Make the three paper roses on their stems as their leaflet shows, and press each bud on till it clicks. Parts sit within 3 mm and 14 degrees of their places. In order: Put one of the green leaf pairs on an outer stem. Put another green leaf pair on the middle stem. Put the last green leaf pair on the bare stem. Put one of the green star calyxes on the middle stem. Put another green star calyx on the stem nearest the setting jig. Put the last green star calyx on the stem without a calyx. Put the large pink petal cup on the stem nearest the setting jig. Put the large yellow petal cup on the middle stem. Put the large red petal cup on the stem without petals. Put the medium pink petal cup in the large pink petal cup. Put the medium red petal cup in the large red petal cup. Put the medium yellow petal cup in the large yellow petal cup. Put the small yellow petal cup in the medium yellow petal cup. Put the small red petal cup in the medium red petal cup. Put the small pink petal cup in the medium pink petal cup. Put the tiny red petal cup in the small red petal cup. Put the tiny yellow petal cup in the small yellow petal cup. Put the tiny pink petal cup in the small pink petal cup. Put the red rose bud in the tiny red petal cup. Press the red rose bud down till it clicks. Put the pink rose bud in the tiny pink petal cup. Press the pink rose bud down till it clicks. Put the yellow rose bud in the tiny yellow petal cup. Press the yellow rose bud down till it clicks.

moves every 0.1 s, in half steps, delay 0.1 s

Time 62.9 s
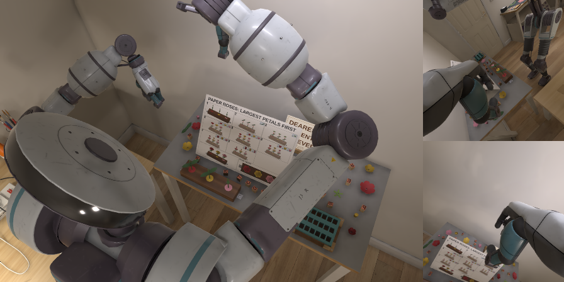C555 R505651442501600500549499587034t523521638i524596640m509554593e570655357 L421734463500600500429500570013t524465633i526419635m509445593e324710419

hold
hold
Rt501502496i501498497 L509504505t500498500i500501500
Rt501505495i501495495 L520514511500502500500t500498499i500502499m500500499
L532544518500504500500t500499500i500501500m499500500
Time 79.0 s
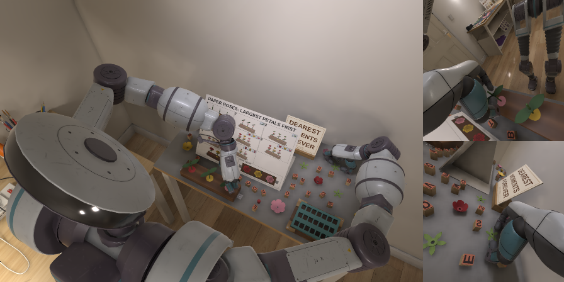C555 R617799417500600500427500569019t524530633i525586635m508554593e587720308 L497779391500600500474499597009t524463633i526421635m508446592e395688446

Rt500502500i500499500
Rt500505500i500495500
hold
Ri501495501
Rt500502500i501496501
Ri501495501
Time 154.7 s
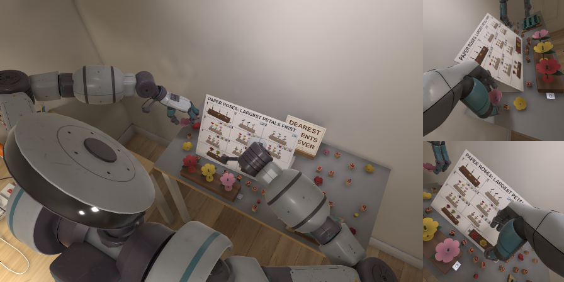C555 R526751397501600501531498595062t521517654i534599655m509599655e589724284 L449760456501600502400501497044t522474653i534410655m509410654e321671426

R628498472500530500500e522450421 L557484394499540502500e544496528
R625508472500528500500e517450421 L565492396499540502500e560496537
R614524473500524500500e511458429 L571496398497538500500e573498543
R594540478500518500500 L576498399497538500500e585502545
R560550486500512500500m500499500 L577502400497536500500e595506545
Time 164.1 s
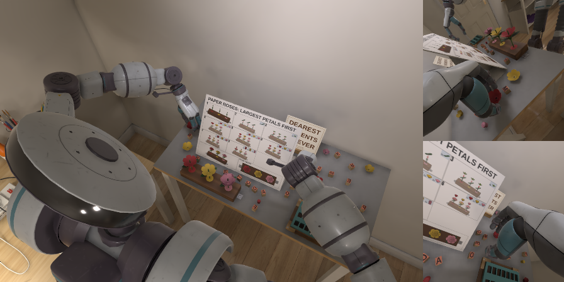C555 R566761388500600501559499581049t522523653i534592655m509592655e594712259 L451783471499600501429499570044t521474654i533411655m509410655e352689440

Rt500501500i500499500 L463436386497490500500e406460461
Rt500501500i500499500m500498500 L498442375497490500500e433468469
Rt500502500i500499500 L526448372497490500500e461476482
Rm500500499 L544450371497490500500e483482492
Rm500501500 L547450374497490500500e494480498
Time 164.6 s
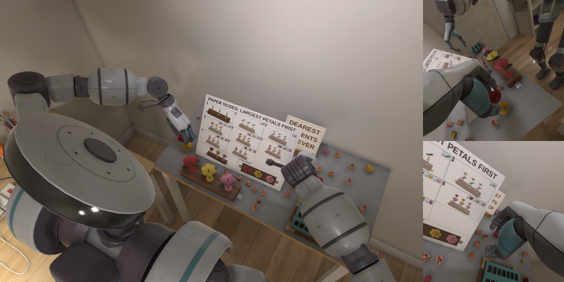C555 R566760388501600501559499581045t522524654i534591655m509590655e594712259 L448768441499600501422499563044t521474654i533411655m509410655e330679431

L541454379498492499500e502480501
L533462391498494499500e505484504
L522482421498496499500e506494505
L515502453
L506514479498498499500
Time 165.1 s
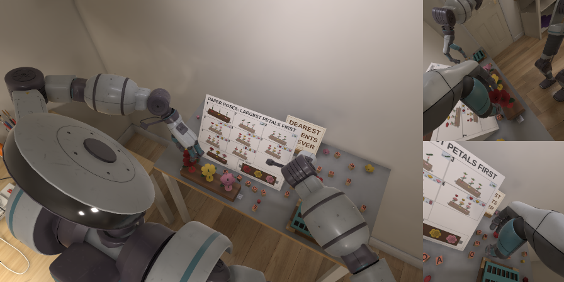C555 R566760388501600501559499581045t522525654i534590655m509591655e594712259 L457760415499600501419499558043t521474654i533411655m509410655e331674432

L502510494
L500508500
L500504500498500499500
L500500500
hold
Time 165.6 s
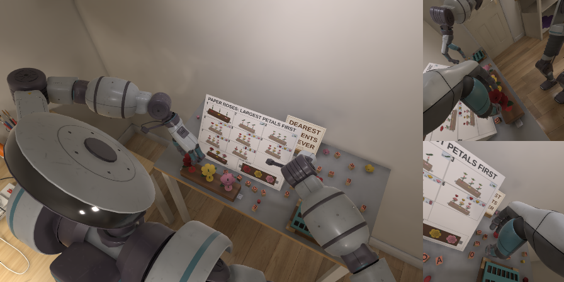C555 R566760388501600501559499581045t522525654i534590655m509591655e594712259 L457762413500600500418500558043t521474654i533411655m509410655e331676432

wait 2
L498502503498498499500
L495504503498498496500
L493504505498498496500
L496504502500498497500
hold
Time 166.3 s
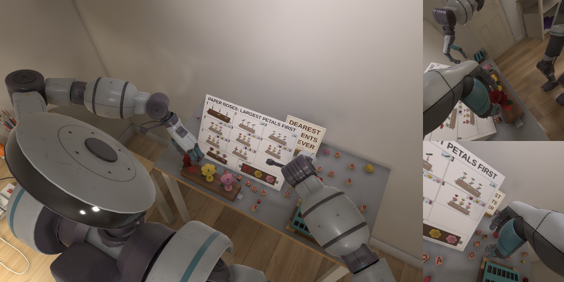C555 R566760388501600501559499581045t522525654i534590655m509591655e594712259 L457762414502600499418502557043t521474654i533411655m509410655e329677431

hold
hold
hold
hold
L500502500
L500504500
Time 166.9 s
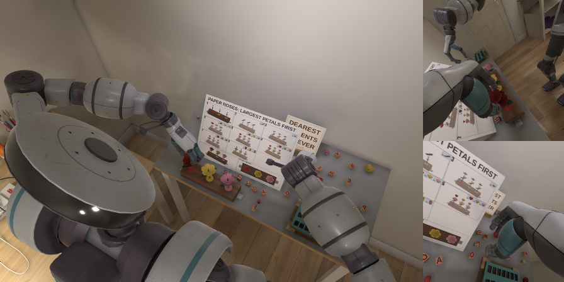C555 R566760388501600501559499581045t522525654i534590655m509591655e594712259 L456763414502600499417502556043t521474654i533411655m509410655e329677430

L500508500
L500510500
L500518500
L500522500
L498518499
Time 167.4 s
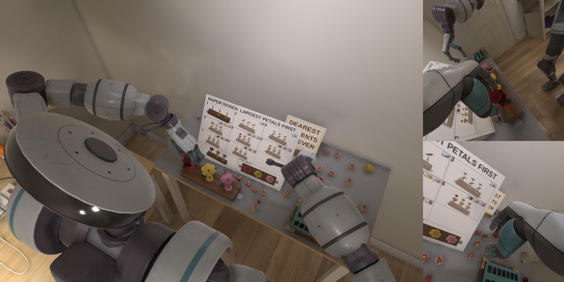C555 R566760388501600501559499581045t522525654i534590655m509591655e594712259 L456766414502600499417502556043t521474654i533411655m509410655e329678431

L500506500
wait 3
Lt500499500
Li500501500
Lt500501500i500499500
Lm500499500
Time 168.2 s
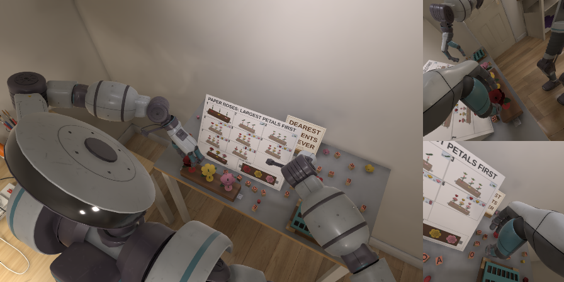C555 R566760388501600501559499581045t522525654i534590655m509591655e594712259 L456767414502600499417502556043t521474654i534411655m509410655e329679431

Lt500502500i500498500m500498500
hold
Lt500503500i500497500m500496500
Lt500502500i500497500m500498500
hold
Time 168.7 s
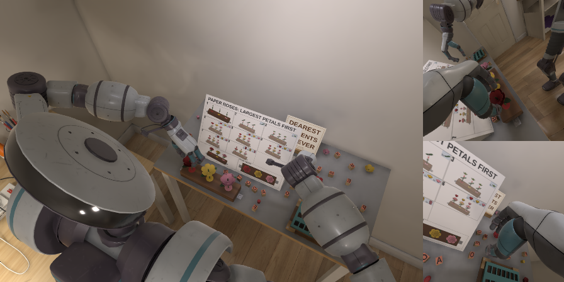C555 R566760388501600501559499581045t522525654i534590655m509591655e594712259 L456767414502600499417502556049t521477654i534408655m509407655e329679431

hold
Lt501500500
hold
L500498500
L500490500
L499480504500498500500
L491474521500488500500
L479474542500476500500e463480478
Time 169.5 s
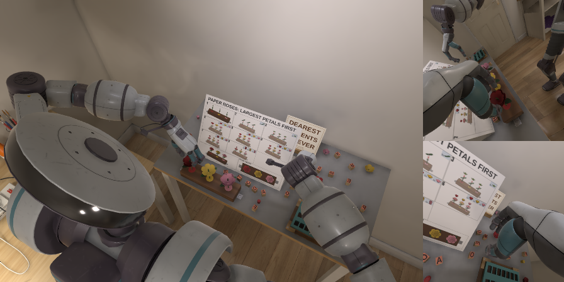C555 R566760388501600501559499581045t522525654i534590655m509591655e594712259 L456765414502600500417502556051t521477654i534406655m509406655e329678430

L468486562500462500500e453482470
L464500574500452500500e451488466
L466516575499446502500
L470524573499444502500
L473534566502442501500
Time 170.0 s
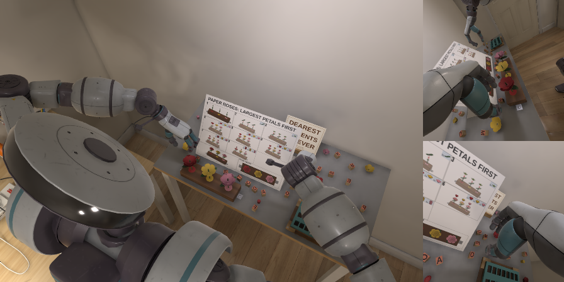C555 R566760388501600501559499581045t522525654i534590655m509591655e594712259 L449763430502600500403502525051t521477654i534406655m509406655e318675423

L476540562502442501500
L477542561502442501500
L480546561502444501500
L494554552503448500500
L513560538503452500500e525532517
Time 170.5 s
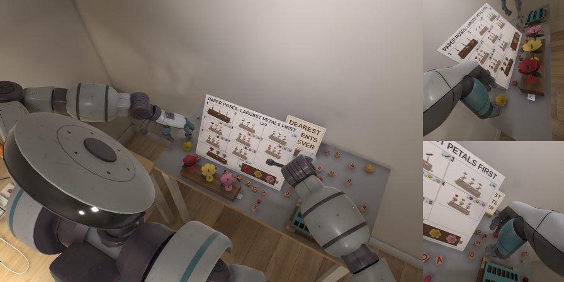C555 R566760388501600501559499581045t522525654i534590655m509591655e594712259 L443773446500600499403500474051t522477654i534406655m509406655e313678419

L534548509502460501500e536534526
L544528487502470501500e538532526
L537520479503484500500
L522522482
L507522491
